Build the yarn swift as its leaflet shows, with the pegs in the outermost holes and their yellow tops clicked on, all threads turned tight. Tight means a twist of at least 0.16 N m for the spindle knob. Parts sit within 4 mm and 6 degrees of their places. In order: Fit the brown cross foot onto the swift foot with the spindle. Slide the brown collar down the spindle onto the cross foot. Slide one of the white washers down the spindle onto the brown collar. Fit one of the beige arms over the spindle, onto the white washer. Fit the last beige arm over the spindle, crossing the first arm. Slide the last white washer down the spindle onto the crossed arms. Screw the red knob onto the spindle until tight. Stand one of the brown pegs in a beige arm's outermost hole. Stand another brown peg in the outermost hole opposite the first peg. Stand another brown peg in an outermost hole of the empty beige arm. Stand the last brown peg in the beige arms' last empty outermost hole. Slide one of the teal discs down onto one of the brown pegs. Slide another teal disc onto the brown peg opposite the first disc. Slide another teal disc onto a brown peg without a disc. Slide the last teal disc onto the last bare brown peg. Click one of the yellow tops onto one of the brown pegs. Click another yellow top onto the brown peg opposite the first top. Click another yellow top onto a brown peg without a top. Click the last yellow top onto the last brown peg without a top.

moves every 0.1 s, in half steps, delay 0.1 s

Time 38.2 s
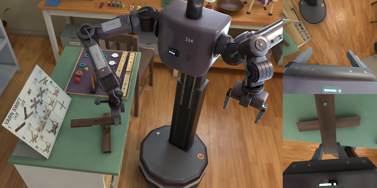C547 R466796477500600501491499600040e432702536 L590705415500600500583500444110e644631470

hold
R514498503
R537498505499500501500
R550498506e505502477
R547498507e505492472
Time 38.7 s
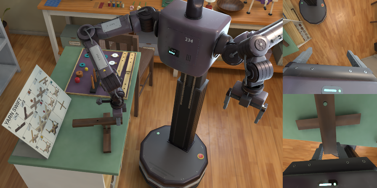C547 R471796477500600500491500600040e433703534 L590705415500600500583500444110e644630470

R535496504e504492476
R524498504e504496482
R514504505
R506510503
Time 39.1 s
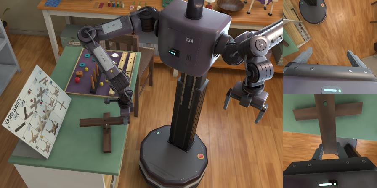C547 R478796478500600500491500600040e434702530 L590706415500600500583500444110e644630470

R501516501
R500518503
R500518503
R500516503
